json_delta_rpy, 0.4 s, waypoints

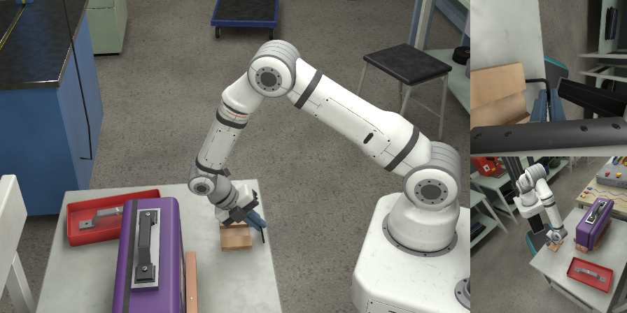R 457 -25 749, -57 -30 -77, -67 -36 64, 5. Base. Camera 61 1035 1793, 32 -74 -59, -92 -39 -2

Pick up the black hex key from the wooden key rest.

{"arm": {"position": {"x": 6.4, "y": 3.8, "z": 1.5}, "rotation": {"roll": 3.9, "pitch": -7.2, "yaw": -0.3}}, "base": {"forward": -0.5, "left": 0.0, "turn_left": 0.0}}
